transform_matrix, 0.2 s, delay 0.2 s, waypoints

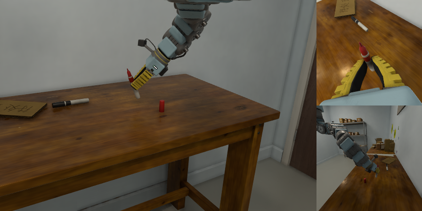R 793 -171 82, 39 52 -76, 85 -51 9, 12. Camera -146 342 414, 78 -52 -36, -54 -84 4
matrix: 0.339 0.854 0.394 0.793 0.686 -0.511 0.518 -0.171 0.644 0.094 -0.759 0.082; gripper: 0.012

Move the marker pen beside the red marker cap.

matrix: 0.313 0.801 0.511 0.763 0.440 -0.599 0.669 -0.194 0.842 0.015 -0.540 0.082; gripper: 0.006
